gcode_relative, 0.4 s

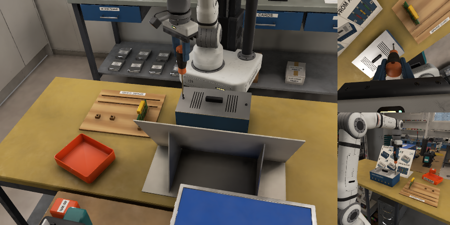R 516 108 1150, 1 0 -100, -34 -94 -1, 31. Camera 1295 542 1712, -62 -40 -67, -49 87 -7

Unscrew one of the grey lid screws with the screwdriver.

G91 G1 X2.3 Y1.6 Z-0.7 A-0.2 B0.5 C-51.4 S0.4
